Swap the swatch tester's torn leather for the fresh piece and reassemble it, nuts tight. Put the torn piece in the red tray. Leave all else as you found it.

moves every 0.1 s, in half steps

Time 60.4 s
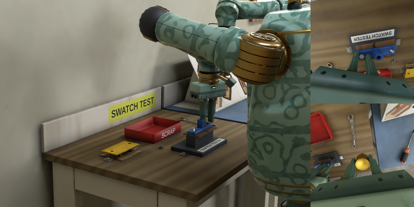C514 R560587698500600500555500583037e630533718 L542616644500600500411500454021e500533592

L499500498498614501500
L500500500500614500500
L502500499500614500500
L501500498500614500500
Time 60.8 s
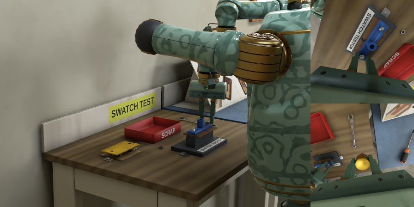C514 R560587698500600500555500583037e630533718 L542616644500600500406501535021e497542591

L499500498500614500500e492542494
L499500498501614502500
L502500499501612502500
L502498499498614501500
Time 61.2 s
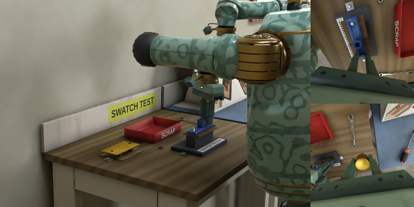C514 R560587698500600500555500583037e630533718 L542617644500600500462500593021e496550589

L501500498498614501500e501542496
L499500498500612500500
L500500500500614500500
L500500500500614500500
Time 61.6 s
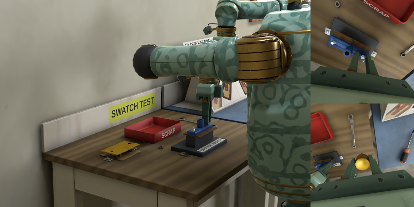C514 R560587698500600500555500583037e630533718 L542617644500600499543500590021e496558588

L502500499500614500500e505540496
L501500498500614500500
L501500498500614500500
L499498498501614502500
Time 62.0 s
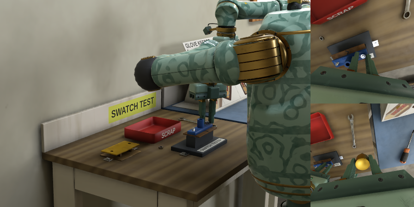C514 R560587698500600500555500583037e630533718 L542617644500600499596500529021e497566587

L500498500500612500500e512538499
L502500499498610501500
L501502498500594500500
L501500498500572500500
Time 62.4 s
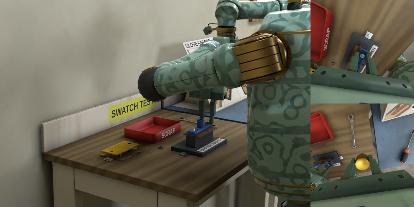C514 R560587698500600500555500583037e630533718 L542617644500600500591500458021e499573587

L499498498500540500500
hold
hold
hold
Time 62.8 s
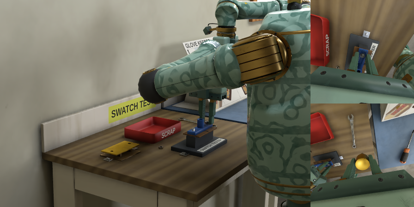C514 R560587698500600500555500583037e630533718 L542616644500600500585500447021e500574587

L502500499500490500479
L502500499500476500500
L500498500500448500500e496488501
L500498500500418500500
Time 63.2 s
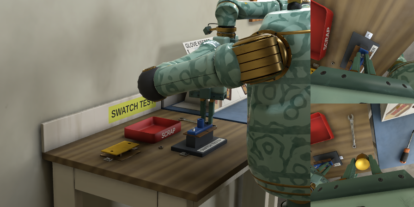C514 R560587698500600500555500583037e630533718 L542617644500600499596499472012e499573587

L500498500501398502500
L498498501501390502500
L498498501502386501500e490466503
L496498501502386501500
